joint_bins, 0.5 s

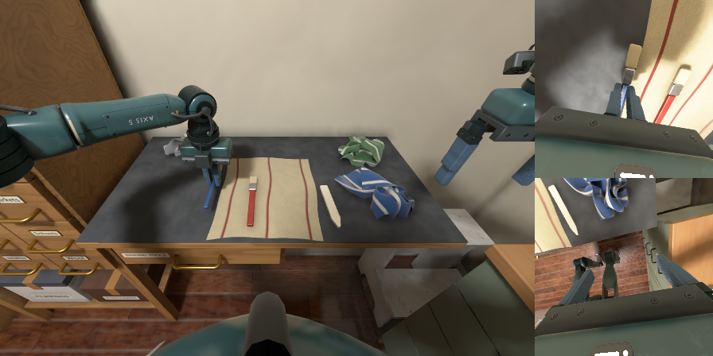R joints -11 124 24 117 -56 84 -145, 355 -323 1077, 0 0 -100, 0 -100 0, 110. L joints 92 29 -97 80 -88 85 -131, 535 142 900, 0 0 -100, -4 -100 0, 10. Torso joints 356. Base. Head 0 42. Camera 112 0 1290, 74 0 -67, 0 -100 0

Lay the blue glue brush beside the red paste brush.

128 128 128 128 128 128 128 255 127 83 131 122 127 130 173 15 128 128 128 128 128 128
